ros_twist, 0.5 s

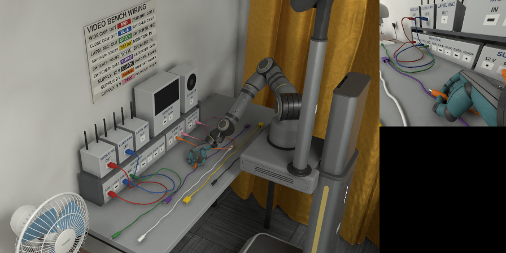R 384 175 0, -19 59 -79, 95 31 0, 2, tips 16 27 90, 15 47 91, 5 37 55. Base. Camera -453 1535 1174, 46 -72 -52, -84 -54 0

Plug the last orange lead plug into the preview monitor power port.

twist: {linear: {x: -0.001, y: -0.001, z: 0.018}, angular: {x: 0.00, y: 0.00, z: 0.00}}
gripper: {position: 0.000}
thumb: {thumb_x: -0.001, thumb_y: 0.007, thumb_z: -0.004}
index: {index_x: 0.002, index_y: -0.005, index_z: -0.003}
middle: {middle_x: 0.000, middle_y: 0.002, middle_z: -0.005}
cmd_vel: {linear: {x: 0.000, y: 0.000}, angular: {z: 0.000}}
